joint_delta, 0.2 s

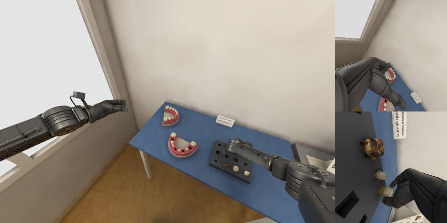R joints 51 41 -89 58 15 -70 62, 537 -472 52, -29 -63 -72, 91 -42 0, 14, tips 13 20 105, 12 56 105, 6 36 59, -8 34 53, -17 33 48. L joints 43 83 -47 131 49 -29 132, 506 207 430, 37 -89 -26, -85 -44 29, 81, tips 13 10 103, 18 -89 104, 3 -89 105, -11 -90 102, -24 -88 86. Torso joints 913. Base. Camera 138 5 739, 74 4 -67, 6 -100 0

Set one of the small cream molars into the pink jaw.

R535551489598516455486486t500509498i501490498m500500498r500500498l500500498 L501500501501502499499500 T499 B500500500
